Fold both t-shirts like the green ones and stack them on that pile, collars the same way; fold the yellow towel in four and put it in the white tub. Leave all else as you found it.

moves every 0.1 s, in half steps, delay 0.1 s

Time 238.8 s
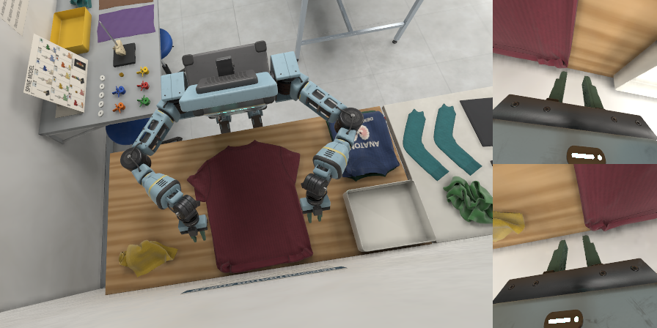C571 R428782260508585448599500515030e366740339 L554782279508585448599499515030e590739373

L500500500
hold
B500503498
B499509494
B498515489
B498521485
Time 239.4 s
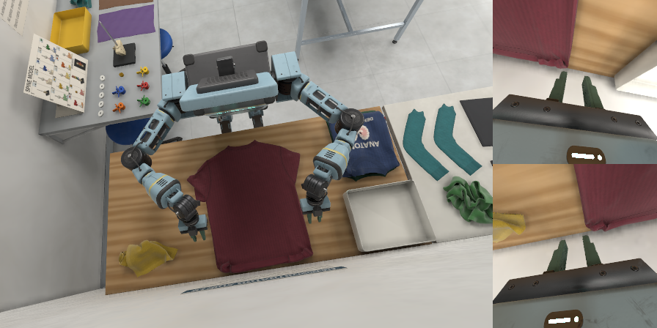C571 R428783261507585448599500514030e367740340 L554782279508585449599499514030e590739373

B498526482
B498530480
B497533477
B497535476
B497535476
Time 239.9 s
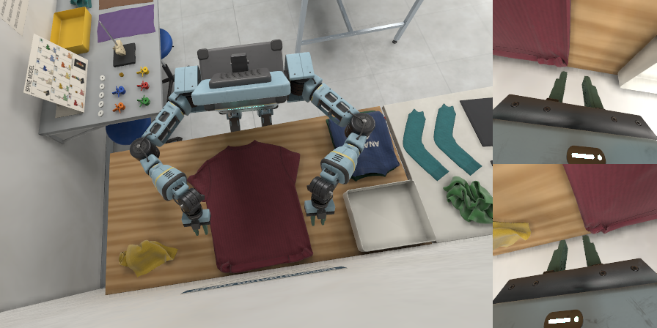C571 R430782267503585448600500506030e374740350 L557782276504585448600499506030e600739367

B498534476
B498532477
B498529480
B498525483
B498520486
